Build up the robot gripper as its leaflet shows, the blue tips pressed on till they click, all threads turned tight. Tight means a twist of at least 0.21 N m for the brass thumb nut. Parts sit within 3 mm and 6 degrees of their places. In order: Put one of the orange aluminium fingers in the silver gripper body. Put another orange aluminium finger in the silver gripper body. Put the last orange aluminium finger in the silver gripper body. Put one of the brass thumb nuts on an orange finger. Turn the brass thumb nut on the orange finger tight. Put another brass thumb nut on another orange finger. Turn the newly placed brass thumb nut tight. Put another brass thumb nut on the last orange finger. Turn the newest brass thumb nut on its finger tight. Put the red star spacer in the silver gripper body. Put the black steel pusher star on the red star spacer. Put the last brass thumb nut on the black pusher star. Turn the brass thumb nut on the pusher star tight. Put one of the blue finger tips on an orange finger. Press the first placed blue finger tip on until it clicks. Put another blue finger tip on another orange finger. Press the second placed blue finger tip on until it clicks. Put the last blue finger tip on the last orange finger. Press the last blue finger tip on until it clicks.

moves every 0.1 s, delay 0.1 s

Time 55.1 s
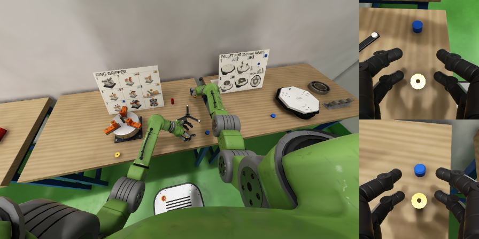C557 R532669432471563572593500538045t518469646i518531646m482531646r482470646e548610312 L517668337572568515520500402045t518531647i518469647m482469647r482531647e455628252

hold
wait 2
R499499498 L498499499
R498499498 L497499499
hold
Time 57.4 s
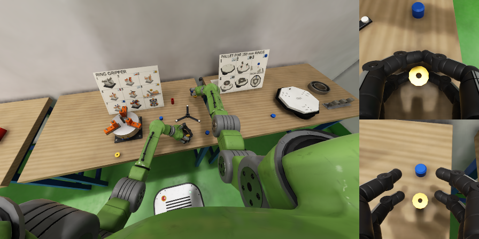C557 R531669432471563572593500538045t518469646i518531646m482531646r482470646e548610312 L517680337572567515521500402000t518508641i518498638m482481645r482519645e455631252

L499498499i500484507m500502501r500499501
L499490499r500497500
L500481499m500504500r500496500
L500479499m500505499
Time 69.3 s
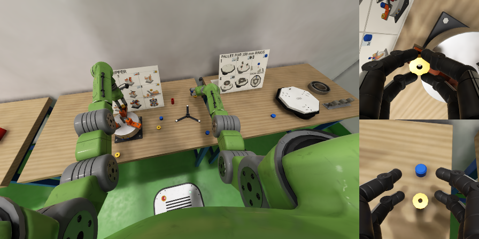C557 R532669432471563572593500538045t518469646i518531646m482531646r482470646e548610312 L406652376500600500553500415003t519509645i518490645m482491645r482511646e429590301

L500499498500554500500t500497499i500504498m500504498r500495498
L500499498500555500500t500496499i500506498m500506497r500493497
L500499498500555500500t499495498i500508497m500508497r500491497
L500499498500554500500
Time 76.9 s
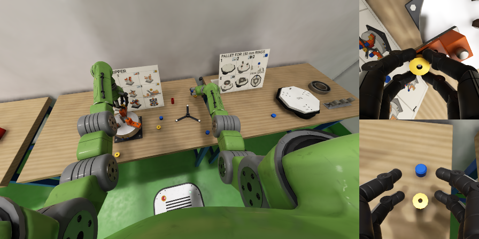C557 R532668432471563572593500538045t518469646i518531646m482531646r482470646e548610311 L407652376500600500455500411007t518511646i518488647m482488647r482512647e429594302

L500499499501555500500t500500501
L500499499501554500500
L500500498500555501500
L500499498500555501500i500501499m500501500
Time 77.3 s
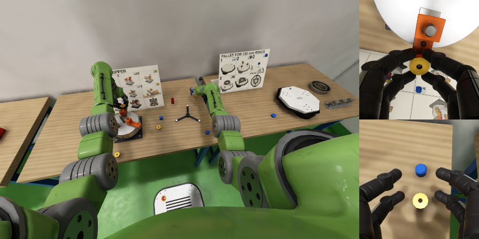C557 R532668432471563572593500538045t518469646i518531646m482531646r482470646e548610311 L407652376501600500408501462007t519511647i518488647m482488647r482511647e429596302

L501499498500555500500i500501499
L501500499500554500500t499501499
L500499499501554500500
L500499498501555500500m500501499
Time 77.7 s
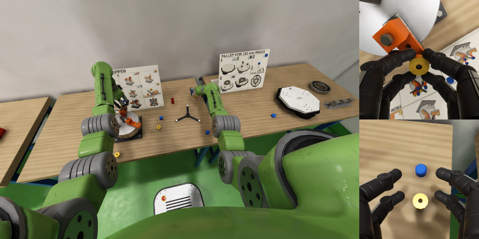C557 R532668432471563572593500538045t518469646i518531646m482531646r482470646e548610311 L407652376500600500414500550009t518512647i518487647m482488647r482511646e429598302

L500499498500555501500i500502499r500501500
L501500498500555501500
L501499498501555500500t500499500m500499500
L500499498500551500500t500503500i500499499m500495500r500504500
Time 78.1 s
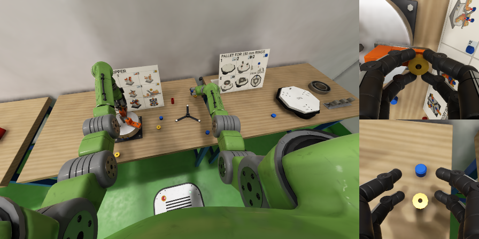C557 R532668432471563572593500538045t518469646i518531646m482531646r482470646e548610311 L407652376500600500468500595009t518512646i518487646m482489646r482511646e429600302

L500499498500532500500t500506500i500496500m500492501r500506500
Lt500506500i500495500m500491501
Lt500503500i500495500m500491501
Li500498500m500491501
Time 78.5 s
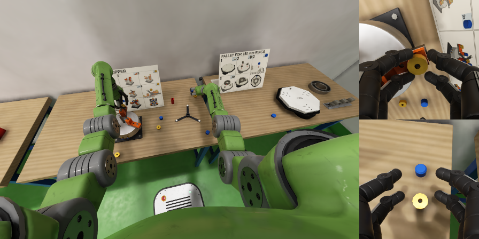C557 R532668432471563572593500538045t518469646i518531646m482531646r482470646e548610311 L407652376500600500517500599019t518518647i518483646m482486646r482517646e429600302

L499498496500492500500
L499496496500481500500m500492501
L500496496500465500500
L501498497500451500500m500494501
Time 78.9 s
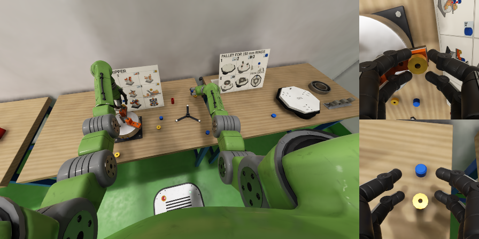C557 R532668432471563572593500538045t518469646i518531646m482531646r482470646e549610311 L406651376500600500497500600020t518518647i518482646m482481646r482517646e429599302

L501499498500445500500
L501499498500444500500m500501501
L501500497500444500500i500498501m500504500
L501501497500444500500m500505499
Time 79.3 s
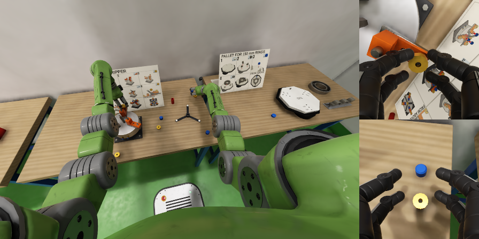C557 R532668432471563572593500538045t518469646i518531646m482531646r482470646e548610311 L406650376500600500425500567016t518518647i518486645m482478647r482517646e429597302

L501500498500444500500t500499500i500496502m500504499
L501499498501444500500i500497501m500502500
L500498498500444500500i500499500
L500499498500445499500
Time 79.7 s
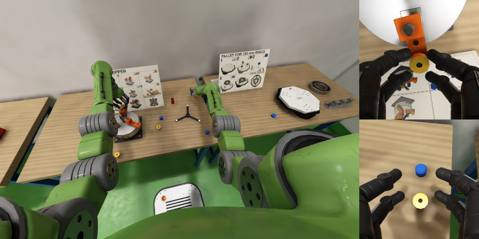C557 R532668432471563572593500538045t518469646i518531646m482531646r482470646e548610311 L407651376500600500401500489019t518517646i518482647m482482647r482517646e429595302

L500498499500445500500i500501500
L500499498500444500500
L500499498500444500500
L500499498500444500500
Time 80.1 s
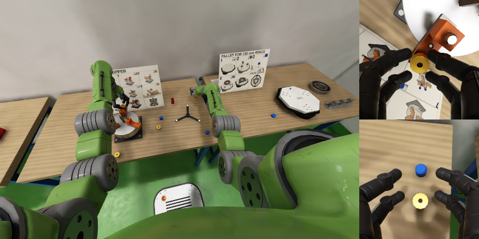C557 R532668432471563572593500538045t518469646i518531646m482531646r482470646e548610311 L407651376500600500433500426019t518517646i518482647m482482647r482518646e429590301

L500498498500445500500
L500499498500445500500
L501499498501444500500
L501499498501444500500
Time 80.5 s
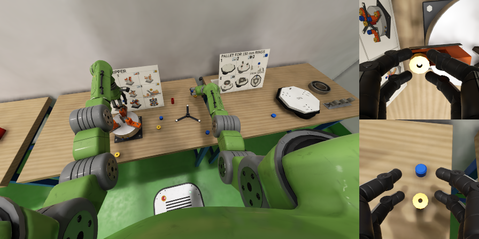C557 R532668432471563572593500538045t518469646i518531646m482531646r482470646e548610311 L406651376500600500520500402018t518517646i518483647m482482647r482518646e429585302

L501499498500444499500
L500500498500444499500
L500500497500444500500r500504501
L501499497500444500500
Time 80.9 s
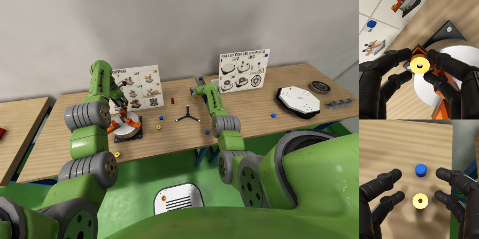C557 R532668432471563572593500538045t518469646i518531646m482531646r482470646e548610311 L407651376500600500586500450018t518517646i518483647m482482647r482515646e429581302

L501498498500445500500r500503501
L500499498500444500500r500501501
L500500498500444500500
L500500498500447500500t500497500i500504500m500503500r500497500
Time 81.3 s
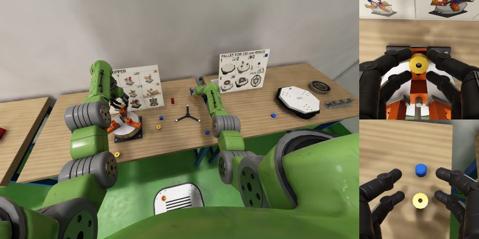C557 R532668432471563572593500538045t518469646i518531646m482531646r482470646e548610311 L407651376500600500598500520018t518517647i518483647m482482647r482518647e429581302

L500501498500459500500t500495500i500506500m500505500r500494500
L500503498500473500500m500506500r500494500
L500502498500487500500t500496499i500507498m500507498r500493498
Lt500489496i500517493m500516493r500483493
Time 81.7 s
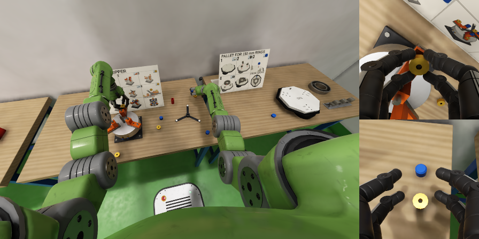C557 R532668432471563572593500538045t518469646i518531646m482531646r482470646e548610311 L406652376500600500567500575009t518512646i518488647m482487647r482513647e429581302

L501499498t500499500i500503499m500503499r500497499
Lt500498499i500505498m500505498r500494498
Lt500499500i500503499m500503499r500496499
Lt500499500i500503499m500503499r500497499
hold
L501499498t500500499i500502499m500502499r500498499
Lt500501500i500501500m500501500r500499500
hold
Li500501499
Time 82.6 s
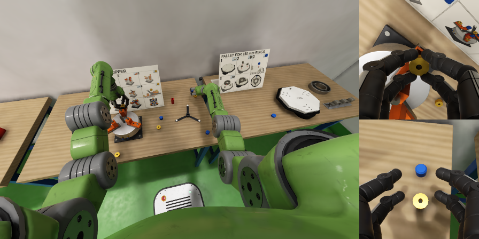C557 R532668432471563572593500538045t518469646i518531646m482531646r482470646e548610311 L407652376500600500566500575004t519511646i518490646m482489646r482510646e429581302

Li500502499
Re500498503 L501499498500512500500i500501499r500499499e500513501
L501499498501534500500m500501500
L501500498501549500500i500501500
L500500498500554501500i500503499m500501499
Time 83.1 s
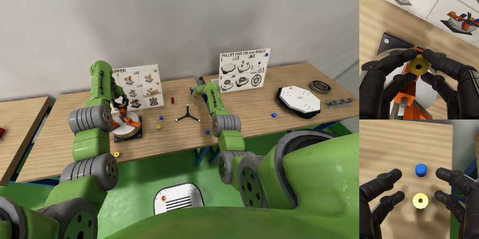C557 R532667432471563572593500538045t518469646i518531646m482531646r482470646e548609311 L407651376500600501587499550006t519511646i518489646m482489646r482510646e429585301

L500500498500555501500t500499500i500504499m500502499r500497499
L501500498500555500500
L501499498500555500500m500502499
L500499498500555500500
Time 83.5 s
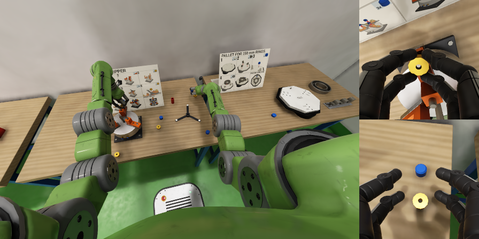C557 R532667432471563572593500538045t518469646i518531646m482531646r482470646e548608312 L407651376500600500598500481005t519510646i518489647m482490646r482510646e429588301

L501500499500555500500i500503499m500501500r500499500
L501499498500554500500t500501500i500502499
L501499498500555500500m500499500
L501500498500555500500i500501500
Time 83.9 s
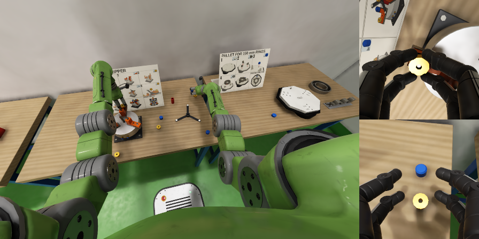C557 R532667432471563572593500538045t518469646i518531646m482531646r482470646e548608311 L407651376500600500544500410006t519511646i518489646m482490646r482510646e429591301

L501499498500555500500r500500499
L501500498500555500500t500499500i500503499m500501500r500498499
L501500499501555500500t500498499i500504498m500503499r500497499
L501499498501554500500t500497499i500506498m500504499r500495499
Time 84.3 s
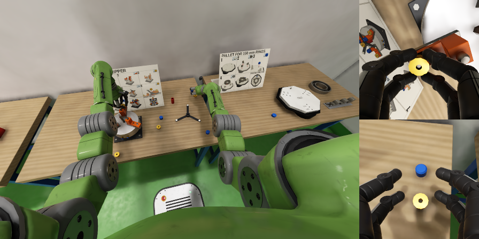C557 R532667432471563572593500538045t518469646i518531646m482531646r482470646e548608311 L407651376500600500474500403006t519511646i518489647m482489646r482511646e429594302

L501499498500554500500t500498499i500505498
L501499498500555501500
L501499498500555501500i500503499m500501500r500497499
L500499498500555500500t499500500i500502499r500498499
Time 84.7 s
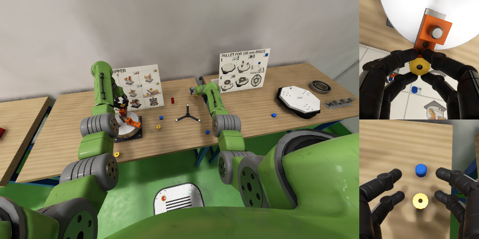C557 R532667432471563572593500538045t518469646i518531646m482531646r482470646e548608311 L407651376500600501408500462004t519510646i518491646m482491646r482510646e429597301

L500499498500555500500i500501500m500499500
L500499498500555500500t500501500r500499499
L501499498500554500500
L501499498501554500500r500498499
